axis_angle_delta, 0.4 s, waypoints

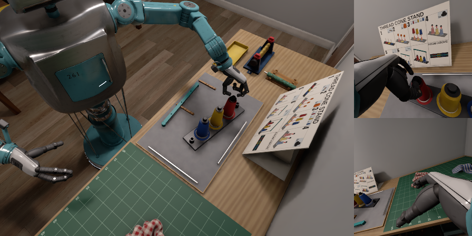R 448 -205 209, 10 86 -50, 99 -12 0, 96, tips 15 -12 123, 21 106 124, 4 106 125. L 557 473 143, 28 -26 -92, -68 -74 0, 13, tips 17 -28 106, 19 -66 108, 6 -44 65. Base. Camera 878 -73 860, -44 33 -84, 59 81 1

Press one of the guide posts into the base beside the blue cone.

right position: 0.0 0.0 0.0; rotation: -0.14 -0.99 0.03 0.1
left position: 0.3 -4.1 3.4; rotation: 0.19 -0.03 -0.98 14.7; gripper: 1.3; thumb: 0.0 0.0 0.0; index: -0.1 -0.1 0.0; middle: 0.0 0.1 0.8
base: 0.0 0.0 0.0
